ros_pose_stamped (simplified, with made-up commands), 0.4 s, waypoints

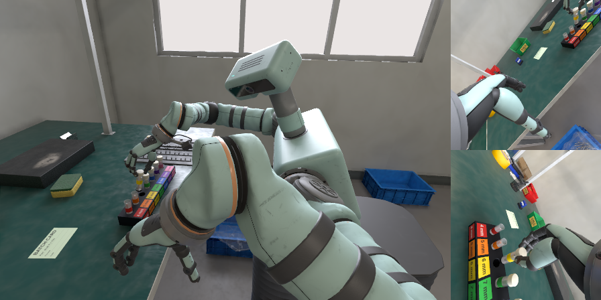R 585 88 117, 26 -1 -96, 70 69 18, 14, tips 13 26 104, 20 53 105, 5 53 105. L 355 436 193, 0 0 -100, -100 0 0, 81, tips 13 10 103, 18 -89 104, 3 -90 105. Base. Camera 224 648 494, 17 -88 -44, -98 -19 1
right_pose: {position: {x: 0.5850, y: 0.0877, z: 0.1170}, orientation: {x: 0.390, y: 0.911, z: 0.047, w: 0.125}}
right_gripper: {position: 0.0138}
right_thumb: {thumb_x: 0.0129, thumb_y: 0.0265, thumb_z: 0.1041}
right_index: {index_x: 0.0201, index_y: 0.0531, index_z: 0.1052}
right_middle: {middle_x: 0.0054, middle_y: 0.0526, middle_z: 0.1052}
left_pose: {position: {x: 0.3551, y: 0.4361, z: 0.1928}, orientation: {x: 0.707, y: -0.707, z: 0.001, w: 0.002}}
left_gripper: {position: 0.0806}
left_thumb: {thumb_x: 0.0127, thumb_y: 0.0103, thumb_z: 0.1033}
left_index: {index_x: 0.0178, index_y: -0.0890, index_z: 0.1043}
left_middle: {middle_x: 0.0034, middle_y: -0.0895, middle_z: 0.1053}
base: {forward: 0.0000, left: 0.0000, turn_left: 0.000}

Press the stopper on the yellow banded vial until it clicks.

right_pose: {position: {x: 0.5854, y: 0.0849, z: 0.1171}, orientation: {x: 0.390, y: 0.911, z: 0.052, w: 0.123}}
right_gripper: {position: 0.0000}
right_thumb: {thumb_x: 0.0138, thumb_y: 0.0389, thumb_z: 0.1001}
right_index: {index_x: 0.0190, index_y: 0.0465, index_z: 0.1033}
right_middle: {middle_x: 0.0052, middle_y: 0.0463, middle_z: 0.1028}
left_pose: {position: {x: 0.3552, y: 0.4347, z: 0.1933}, orientation: {x: 0.707, y: -0.707, z: 0.000, w: 0.001}}
